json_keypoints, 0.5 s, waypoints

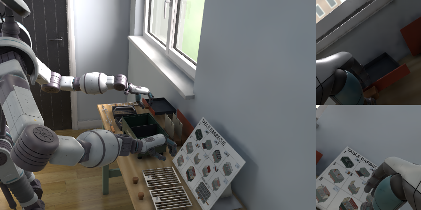R 646 -459 186, 61 -2 -79, 79 -3 61, 24, tips 22 36 153, 30 80 155, 6 81 155. L 826 251 94, 33 -1 -94, -94 2 -33, 27, tips 21 -34 153, 30 -81 154, 6 -82 154. Base. Camera 43 -1601 1053, 38 82 -43, 92 -39 7
{"right": {"points": [572.6, -456.4, 281.4, 628.4, -458.8, 172.9, 663.4, -460.0, 199.9], "thumb": [21.5, 35.8, 153.3], "index": [29.6, 80.2, 154.8], "middle": [5.7, 80.5, 154.8]}, "left": {"points": [785.8, 252.0, 206.9, 803.5, 251.3, 85.9, 848.2, 250.4, 101.7], "thumb": [21.3, -33.7, 152.8], "index": [29.7, -81.1, 154.2], "middle": [5.6, -81.9, 154.4]}, "base": [0.0, 0.0, 0.000]}

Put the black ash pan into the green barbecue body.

{"right": {"points": [572.0, -456.5, 281.2, 627.8, -458.9, 172.7, 662.8, -460.1, 199.7], "thumb": [21.7, 35.8, 153.4], "index": [29.7, 79.9, 154.6], "middle": [5.5, 80.5, 154.7]}, "left": {"points": [581.5, 233.6, 252.5, 636.4, 232.2, 144.6, 663.1, 231.6, 163.0], "thumb": [24.5, -64.9, 142.2], "index": [28.9, -60.4, 147.2], "middle": [6.4, -70.9, 150.2]}, "base": [-0.2, 0.0, 0.000]}
